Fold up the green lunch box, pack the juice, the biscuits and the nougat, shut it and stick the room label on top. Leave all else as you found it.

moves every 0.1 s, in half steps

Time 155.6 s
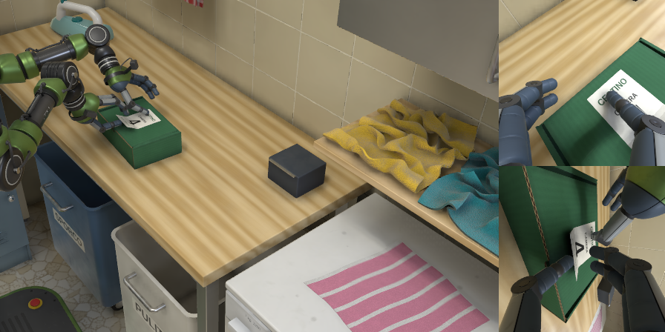C537 R418753629569553549543415531020t500481645i512519646m488518647e369721524 L436756655572569499483515403066t500542646i512459646m488459646e325718628

R483500487t500501500
R485500487t500499500
Rt500499501
R495500494
hold
hold
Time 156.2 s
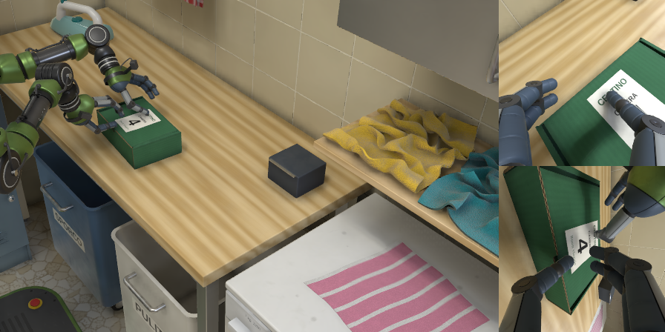C537 R416754627569553549543415531021t500481646i512519646m488518647e369721522 L436756655572569499483515403066t500542645i512459646m488459646e325718628

hold
R480508483i500499500m500499500 L499500496
R461518471i500501500 L501488496
R454536465t500504499i500498499m500497499 L513484504
R463550472t500502500i500498500m500498500 L526488512504500499500t500502500
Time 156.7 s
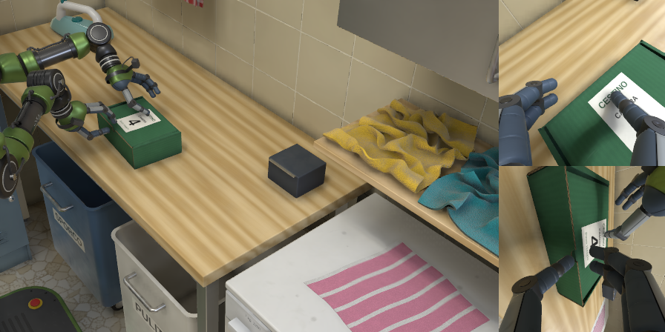C537 R411757624569553549543415531020t500481645i512518646m488517646e368721517 L437755655572570499484516403072t500548646i512459646m488459646e326718628

R480564483t500503499m500498499 L524502511t500495500
R495566496t500506498i500495499m500495499 L509516505t500494500
R502548501t500501500i500500501m500499500 L492516493
Rt500504499i500498499m500497499 L477510485t500497499
R500506500t500497502i500501501m500502501 L467510477t500497500
